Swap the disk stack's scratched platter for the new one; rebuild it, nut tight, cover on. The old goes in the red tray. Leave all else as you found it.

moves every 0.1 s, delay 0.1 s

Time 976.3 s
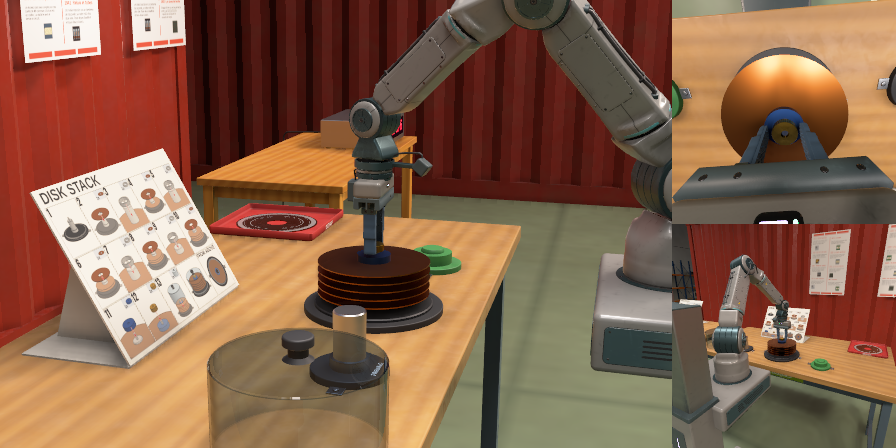C514 R516607642500600500473500404044e576496603

R501500500500462500500
R500500500500450500500
R500500500500443500500
R500500500500441500500
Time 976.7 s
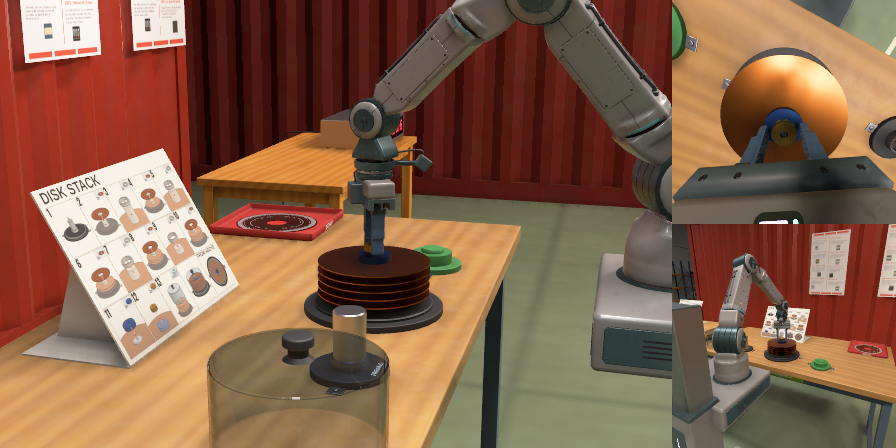C514 R516607642500600500529500404044e577495607

R500500500500441500500
R500500500500441500500
R500500500500441500500
R501500500500441500500
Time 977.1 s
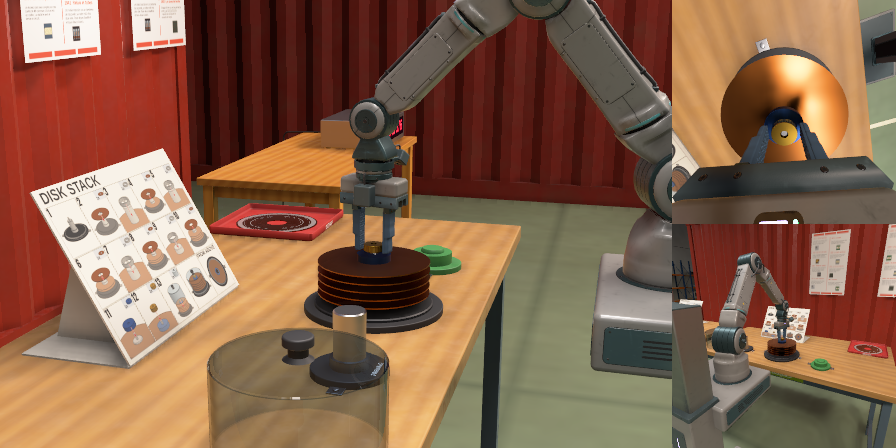C514 R516607642500600500591500458044e579493614

R501499501500441500500
R500499501500441500500
R500500501499441500500
R500500500499441500500
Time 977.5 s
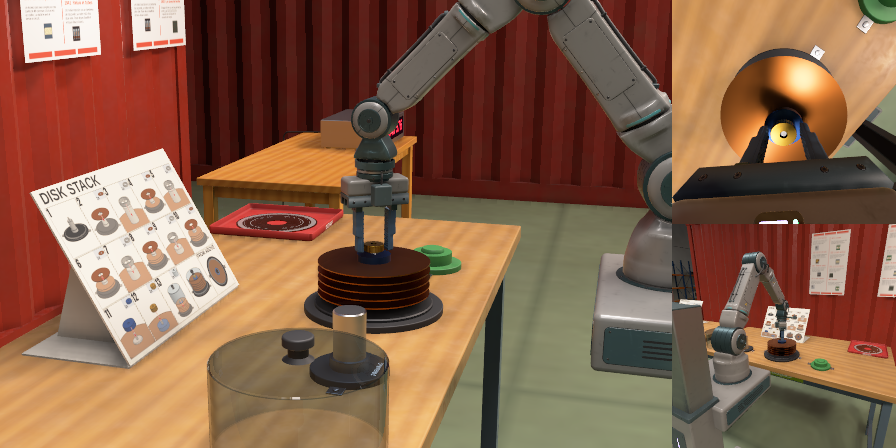C514 R517607642499600500592500540044e582492620

R500500500500441500500e505501520
R500500500500441500500
R500500500500441500500
R500500500500442500500
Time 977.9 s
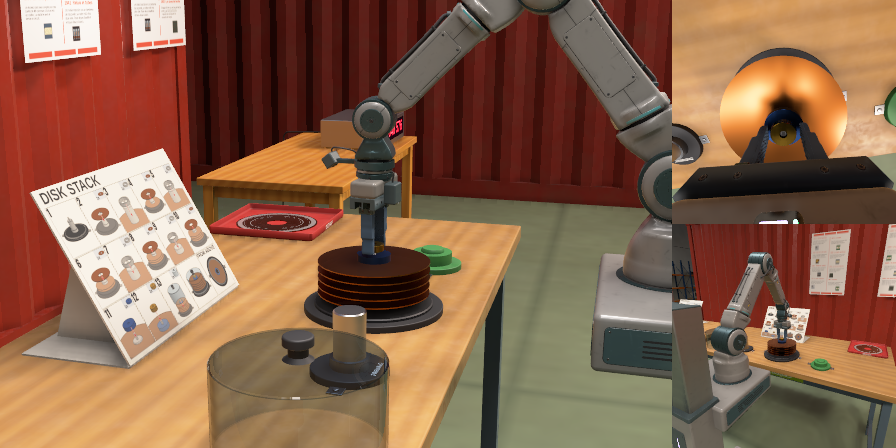C514 R517607643500600500532500595044e584493628

R500500500500442500500
R500500500500441500500
R500500500500441500500
R500500500500441500500
